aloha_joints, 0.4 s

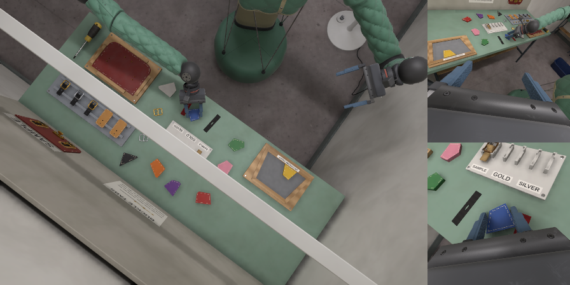R joints 90 69 -104 132 -142 57 70, 695 -285 19, 69 13 -71, 18 -98 0, 52. L joints 37 45 2 130 -78 91 -6, 588 262 295, 26 -80 -54, -93 -35 7, 110. Torso joints 547. Base. Camera 908 -179 1259, -8 0 -100, -12 99 1
[0.645, 0.779, 0.035, 2.265, -1.366, 1.590, -0.098, 1.00, 1.569, 1.207, -1.817, 2.308, -2.486, 0.998, 1.226, 0.47, 0.547, 0.000, 0.000, 0.000]

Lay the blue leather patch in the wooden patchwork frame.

[0.645, 0.779, 0.036, 2.265, -1.366, 1.590, -0.098, 1.00, 1.605, 1.195, -1.777, 2.319, -2.416, 1.054, 1.216, 0.42, 0.547, 0.000, 0.000, 0.000]
